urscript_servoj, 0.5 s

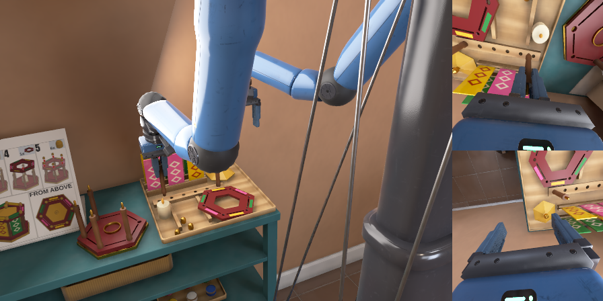R joints -22 26 78 0 -104 22, 554 -23 1004, 0 0 -100, 0 100 0, 94. L joints 7 10 87 2 -87 -10, 534 265 927, 18 -1 -98, 6 100 0, 14. Torso joints 832. Base. Camera -410 458 1450, 82 -36 -44, -42 -91 -5
servoj([-0.3852, 0.4595, 1.3546, 0.0004, -1.8141, 0.3853]) # right
rq_move(0) # right
servoj([0.1248, 0.1700, 1.5234, 0.0339, -1.5198, -0.1793]) # left
rq_move(218) # left
set_torso([0.832])
set_base([0.000, 0.000, 0.0000])

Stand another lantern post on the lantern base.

servoj([0.3591, 0.2304, 1.4272, 0.0681, -1.4946, -0.4135]) # left
rq_move(255) # left
set_base([0.000, 0.000, -0.0002])
